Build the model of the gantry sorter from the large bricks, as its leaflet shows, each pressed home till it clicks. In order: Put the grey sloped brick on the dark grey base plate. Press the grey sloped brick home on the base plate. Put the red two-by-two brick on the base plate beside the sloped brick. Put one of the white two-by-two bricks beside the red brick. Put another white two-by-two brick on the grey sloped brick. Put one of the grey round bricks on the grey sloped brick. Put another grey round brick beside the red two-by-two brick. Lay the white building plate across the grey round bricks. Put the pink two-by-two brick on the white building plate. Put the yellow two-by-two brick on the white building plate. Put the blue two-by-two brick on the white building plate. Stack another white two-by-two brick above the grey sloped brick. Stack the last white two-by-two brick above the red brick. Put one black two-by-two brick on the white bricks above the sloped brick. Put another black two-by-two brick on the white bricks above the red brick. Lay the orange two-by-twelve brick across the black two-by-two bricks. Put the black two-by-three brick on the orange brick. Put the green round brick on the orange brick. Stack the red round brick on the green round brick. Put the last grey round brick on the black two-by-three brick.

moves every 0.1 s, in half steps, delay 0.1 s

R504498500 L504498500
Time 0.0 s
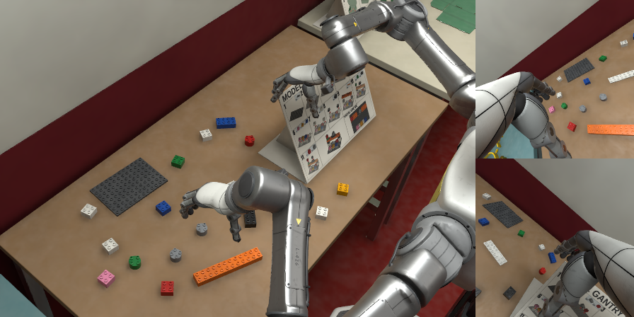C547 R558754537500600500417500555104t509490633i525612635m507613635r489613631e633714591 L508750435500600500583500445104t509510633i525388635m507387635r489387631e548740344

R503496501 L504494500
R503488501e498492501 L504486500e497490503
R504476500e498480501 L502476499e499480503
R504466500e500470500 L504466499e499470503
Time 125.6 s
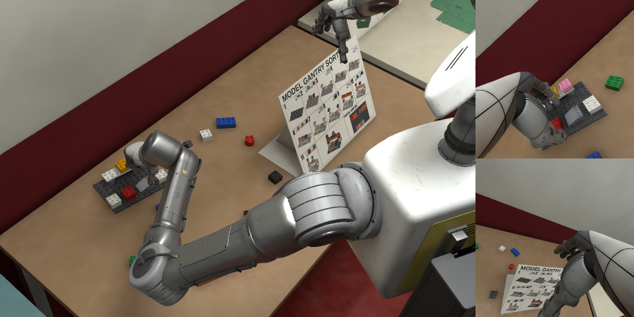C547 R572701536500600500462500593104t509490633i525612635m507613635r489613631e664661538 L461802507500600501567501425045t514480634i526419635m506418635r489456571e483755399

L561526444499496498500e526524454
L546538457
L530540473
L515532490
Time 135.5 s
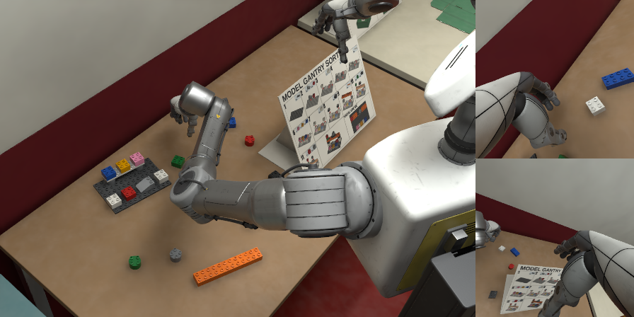C547 R572701536500600500462500593104t509490633i525612635m507613635r489613631e664661538 L487804565500600500543500410045t514480634i526419635m507419635r489456571e501748453

L564526545500506500500
L547530531500504500500
L526528516
L510522503503502500500
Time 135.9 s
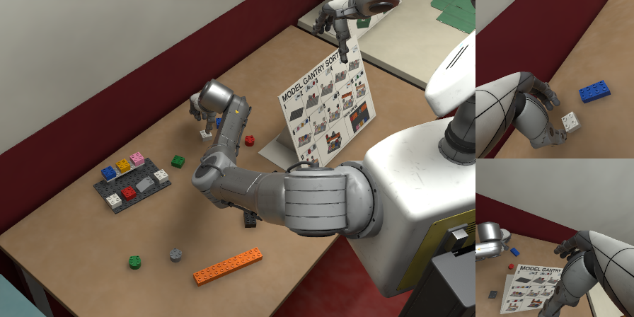C547 R572701536500600500462500593104t509490633i525612635m507613635r489613631e664661538 L498810573500600499540499408045t514480634i526419635m507419635r489456571e511747462

L503510498
hold
L499498496
hold
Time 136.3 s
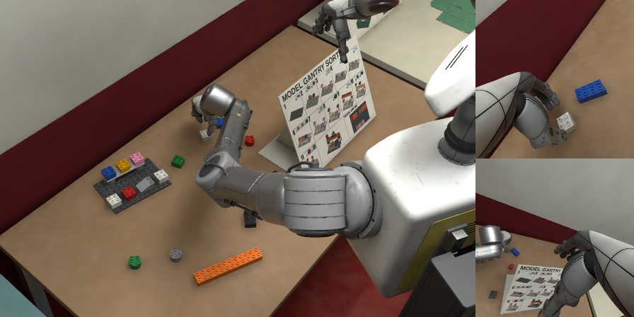C547 R572701536500600500462500593104t509490633i525612635m507613635r489613631e664661538 L498812573500600500539500408045t514480634i526419635m507419635r489456571e512747462

hold
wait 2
L499498496
hold
hold
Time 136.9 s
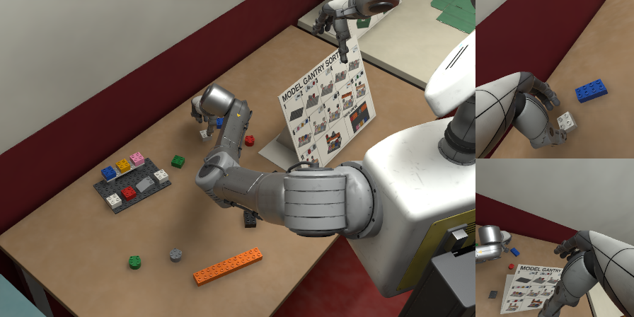C547 R572701536500600500462500593104t509490633i525612635m507613635r489613631e664661538 L498812573500600500539500408045t514480634i526419635m507419635r489456571e511747462

hold
L502518496t501497500i500503500m500503500
L503538498t501495500i500505500m500505500
L502540499
L502528499t501496500i500505500m500505500
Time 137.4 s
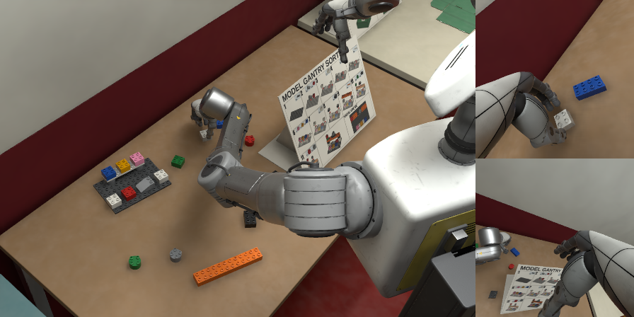C547 R572701536500600500462500593104t509490633i525612635m507613635r489613631e664661538 L498818573500600500539500408038t514476634i526423635m507423635r489456571e515747464

L500512497t501496500i500505500m500505500
L502502496i500505500m500505500
Lt501496500i500505500m500505500
Lt500494499i500503499m500503499
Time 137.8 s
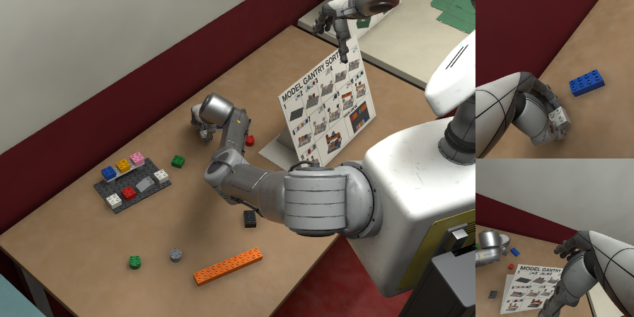C547 R572701536500600500462500593104t509490633i525612635m507613635r489613631e664661538 L498821573500600500539500408029t515473634i526428635m507428635r489456571e516747464

Lt502477493i499510497m499509496r500500498
Lt504462485i498517494m499516492r500500497
Lt505459482i497520493m499519491r500500497
Lt505459482i497521492m499520491r500500497
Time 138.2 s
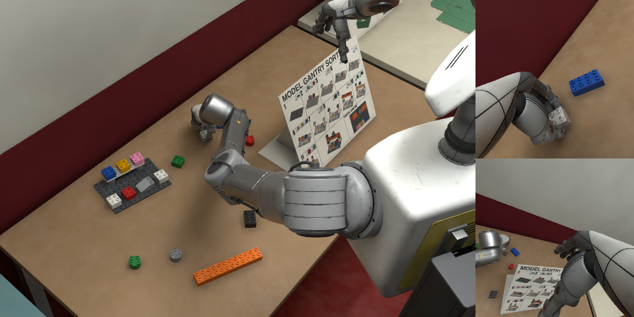C547 R572701536500600500462500593104t509490633i525612635m507613635r489613631e664661538 L498821573500600500539500408026t515471634i526429635m506429635r489456569e516747464

Lt505460482r500500497
Lt505460482r500500497
L501492494t505460482r500499497
L500472493t504460482r500499497e484494499
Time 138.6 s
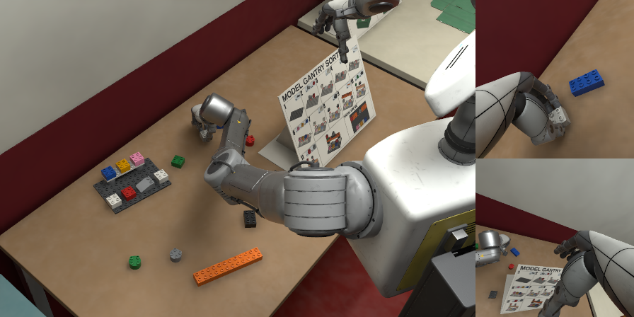C547 R572701536500600500462500593104t509490633i525612635m507613635r489613631e664661538 L498821573500600500539500408025t515470634i526429635m506429635r489456565e516747464

L497450490500498500500t504460482r500499497e470494489
L484432474500496500500t504460482r500499497e453500472
L472426454499492498500t504460482
L458438434499490498500t504460482r500499499
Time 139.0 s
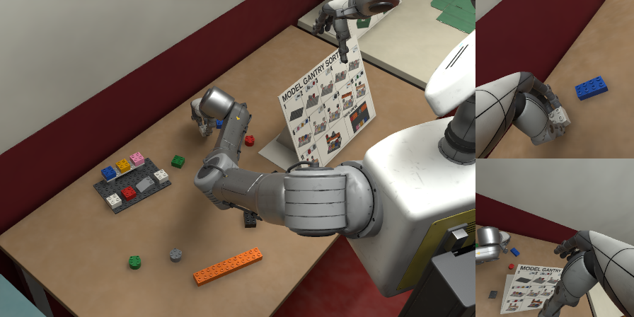C547 R572701536500600500462500593104t509490633i525612635m507613635r489613631e664661538 L496810570499600500541501409025t515470634i526429635m506429635r489455561e505749456

L449458421499488498500t504460482
L444474415499486498500t504460482
L443484413499486498500t504460482
L443494413499486498500t504460482
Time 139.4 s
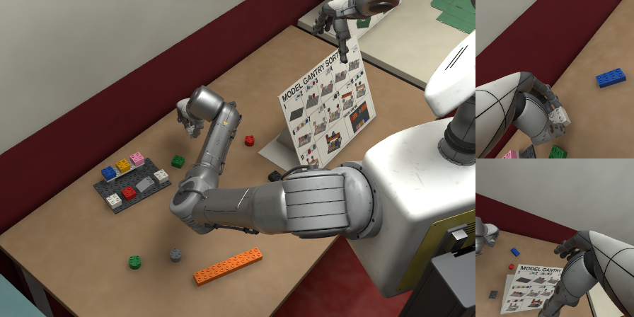C547 R572701536500600500462500593104t509490633i525612635m507613635r489613631e664661538 L485801553500600501550501413025t515470634i526429635m506429635r489454560e495753439

L443502413499486498500t504460482e465508431
L443510413499484498500t504460482e468506432
L445516416497486500500t504460482i497522492
L457526433497490500500t504460482
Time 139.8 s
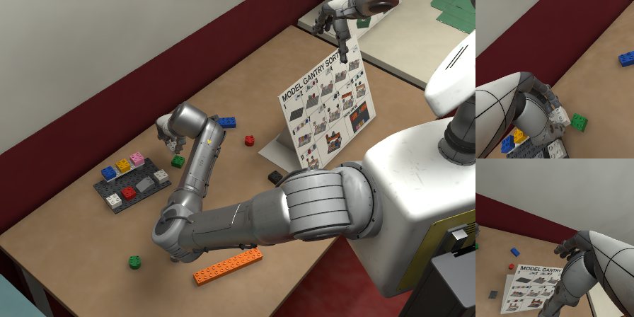C547 R572701536500600500462500593104t509490633i525612635m507613635r489613631e664661538 L472802535501600501559500419025t515470634i526429635m506429635r489454560e488756423

L469532451500492500500t504460482
L486530473t504460482
L495524489t504460482
L500512497498498501500t504460482
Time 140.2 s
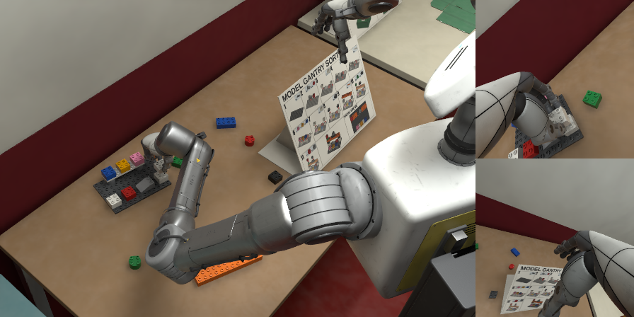C547 R572701536500600500462500593104t509490633i525612635m507613635r489613631e664661538 L466809526501600501562500422025t515470634i527429635m506429635r489454560e488758417

Lt504460482
Lt504460482
Lt504460482
Lt503460482
Lt503460482
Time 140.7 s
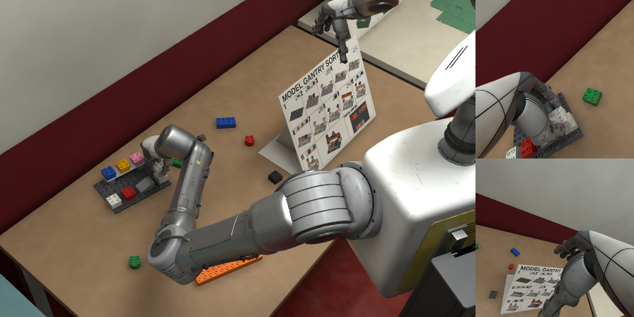C547 R572701536500600500462500593104t509490633i525612635m507613635r489613631e664661538 L466810526501600500563500422025t515470634i527429635m506429635r489454560e489758417

Lt503460482
L503498500t503460482
Lt503460482
Lt503460482i496522492
Lt503460482
Lt503460482
